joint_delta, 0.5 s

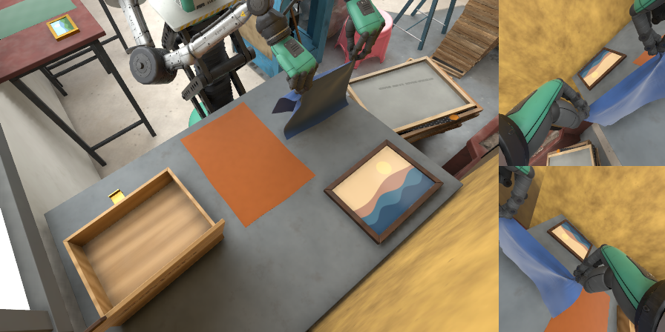R joints 49 17 -44 105 18 -91 39, 542 -27 1010, 10 0 -100, 98 15 10, 0, tips 15 42 123, 24 49 125, 6 42 123, -10 43 56, -22 42 51. L joints 78 57 -77 112 51 -62 50, 545 166 1010, 10 -3 -99, -98 18 -10, 0, tips 16 -38 124, 23 -45 124, 7 -49 126, -10 -43 56, -22 -42 51. Torso joints 302. Base. Camera 894 -417 1537, -42 25 -87, 60 80 -6

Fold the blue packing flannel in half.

R581441515287519599429501t505535480i494482491m498487492r500500500l500500500 L513383514287534542394500t504464480i496513493m497520487r500500500l500500500 B500500500
